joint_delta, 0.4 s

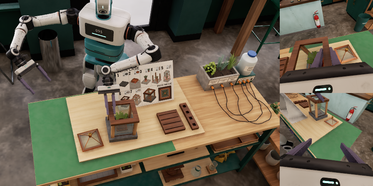R joints 80 59 -83 79 -47 62 -69, 564 -223 200, 20 76 -62, 97 -26 0, 128. L joints 111 37 -122 108 -130 79 111, 603 269 210, 66 39 -64, 50 -86 0, 28. Torso joints 403. Base. Camera 1596 608 1600, -65 -12 -75, -30 95 11

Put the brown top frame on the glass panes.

L492498497498492499506472 B500500500
